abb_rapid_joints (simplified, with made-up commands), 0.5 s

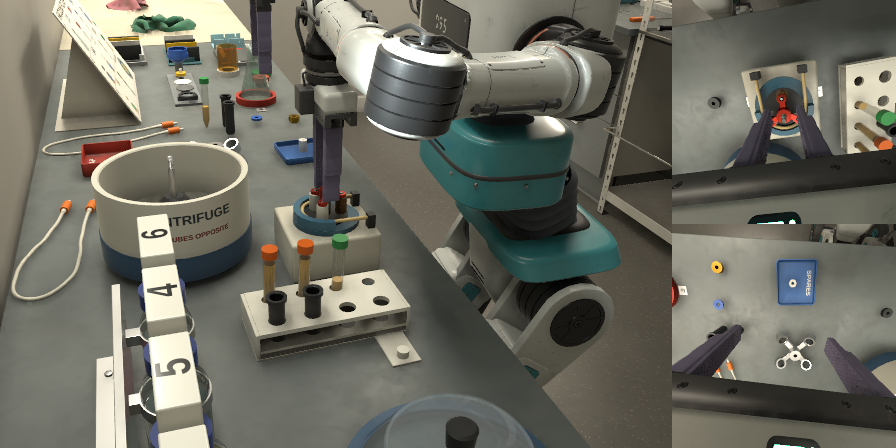R joints -23 122 32 110 -61 85 -146, 391 -347 207, 0 0 -100, 0 100 0, 128. L joints 99 33 -88 121 100 -92 94, 343 91 125, 0 0 -100, -9 100 0, 37. Torso joints 303. Base. Camera 523 985 563, -19 -86 -48, -98 20 2
T_ROB_R: MoveAbsJ [-22.8,121.7,32.3,110.0,-60.8,85.5,-146.1], v10, fine, tool0;
T_ROB_R: g_MoveTo 128.0;
T_ROB_L: MoveAbsJ [99.0,32.5,-88.0,121.4,100.1,-91.6,94.4], v10, fine, tool0;
T_ROB_L: g_MoveTo 36.9;
Set_torso [302.6];
Set_base [0.0,0.0,0.0];

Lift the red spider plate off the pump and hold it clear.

T_ROB_L: MoveAbsJ [99.0,32.5,-88.1,121.4,100.1,-91.6,94.5], v10, fine, tool0;
T_ROB_L: g_MoveTo 9.9;
Set_base [-0.2,0.0,0.0];
